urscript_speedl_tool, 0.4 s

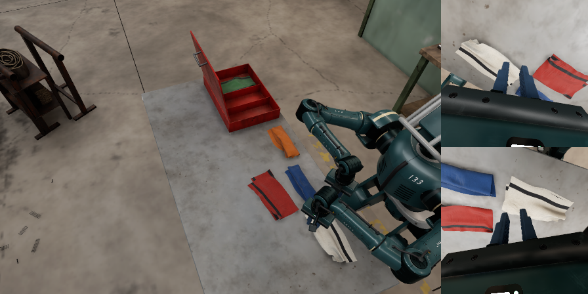R 435 1130 641, 0 100 0, 75 0 -66, 20. L 324 1130 515, 0 100 0, -74 0 67, 20. Base. Camera 1319, -2 78 62, 100 3 0

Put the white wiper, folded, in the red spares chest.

speedl(in_tool([0.000, 0.000, 0.000, 0.00, 0.00, 0.00]), a=5) # right
rq_move(208) # right
speedl(in_tool([0.000, 0.000, 0.000, 0.00, 0.00, 0.00]), a=5) # left
rq_move(208) # left
set_base([-0.005, 0.030, 0.045])
